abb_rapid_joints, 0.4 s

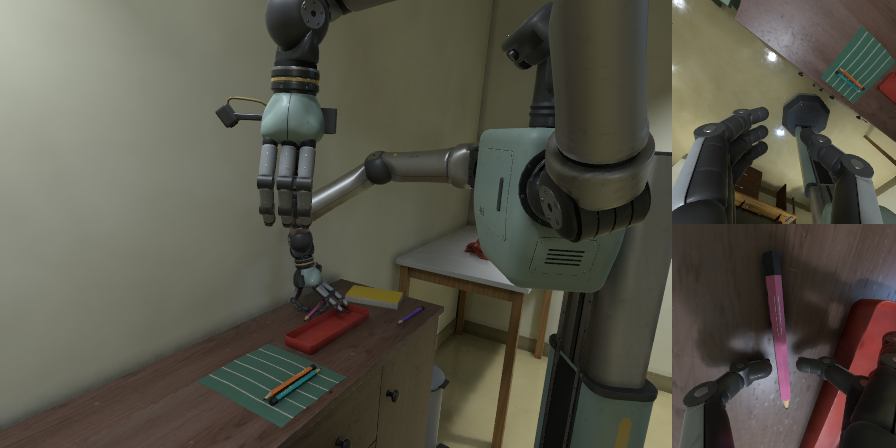R joints 87 45 -124 67 -66 20 -53, 508 -429 806, -23 5 -97, -94 24 24, 24, tips 0 -22 129, 23 103 129, 0 20 131, -23 101 131. L joints 157 36 -139 105 -79 47 -130, 475 287 1255, 0 0 -100, 0 -100 0, 36, tips 0 28 145, 23 -26 147, 0 -26 147, -23 -26 147. Torso joints 779. Base. Camera 384 850 1359, 5 -98 -21, -100 -7 5
T_ROB_R: MoveAbsJ [86.8,45.3,-124.4,66.8,-65.9,19.7,-52.7], vmax, fine, tool0;
T_ROB_R: g_MoveTo 24.0;
T_ROB_R: Set_thumb [0.0,-21.6,128.6];
T_ROB_R: Set_index [23.0,102.6,129.0];
T_ROB_R: Set_middle [0.0,20.1,130.9];
T_ROB_R: Set_ring [-23.0,101.0,130.7];
T_ROB_L: MoveAbsJ [157.5,36.2,-138.8,105.2,-79.1,47.5,-129.6], vmax, fine, tool0;
T_ROB_L: g_MoveTo 36.2;
T_ROB_L: Set_thumb [0.0,27.9,144.7];
T_ROB_L: Set_index [23.0,-26.0,146.5];
T_ROB_L: Set_middle [0.0,-26.0,146.5];
T_ROB_L: Set_ring [-23.0,-26.0,146.5];
Set_torso [778.5];
Set_base [0.0,0.0,0.0];

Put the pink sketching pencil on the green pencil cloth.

T_ROB_R: MoveAbsJ [86.7,45.2,-124.5,66.5,-65.9,19.8,-52.8], vmax, fine, tool0;
T_ROB_R: g_MoveTo 12.3;
T_ROB_R: Set_thumb [0.0,-16.2,128.7];
T_ROB_R: Set_index [23.0,103.4,129.2];
T_ROB_R: Set_middle [0.0,13.3,130.9];
T_ROB_R: Set_ring [-23.0,103.5,128.3];
T_ROB_L: g_MoveTo 36.9;
T_ROB_L: Set_thumb [0.0,28.3,144.8];
T_ROB_L: Set_index [23.0,-26.4,146.6];
T_ROB_L: Set_middle [0.0,-26.4,146.6];
T_ROB_L: Set_ring [-23.0,-26.4,146.6];
Set_base [-0.2,0.0,0.0];
